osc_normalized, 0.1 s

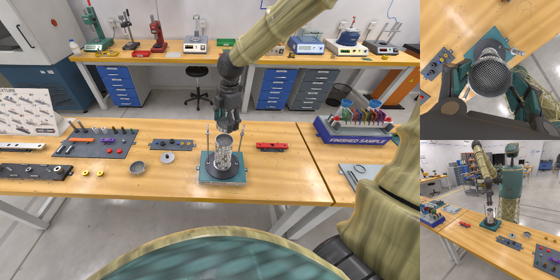R 618 -222 338, -1 0 -100, -96 -27 1, 81. Base. Head -15 46. Camera 128 -21 781, 67 -18 -72, -26 -97 0

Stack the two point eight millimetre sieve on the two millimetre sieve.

[-0.002, 0.002, -0.083, 0.000, 0.000, 0.000, -0.21, 0.000, 0.000, 0.000, 0.000, 0.000]
